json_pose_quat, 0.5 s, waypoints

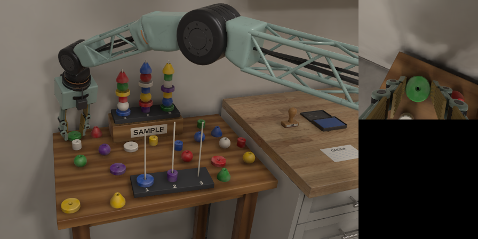R 1005 705 35, 33 9 -94, 28 -96 0, 52. Base. Camera -197 729 720, 83 -30 -47, -31 -95 5
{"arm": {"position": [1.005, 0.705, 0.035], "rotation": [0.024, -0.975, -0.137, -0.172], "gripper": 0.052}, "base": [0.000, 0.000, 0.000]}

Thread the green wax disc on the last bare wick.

{"arm": {"position": [0.965, 0.664, 0.122], "rotation": [0.016, -0.980, -0.100, -0.174], "gripper": 0.044}}
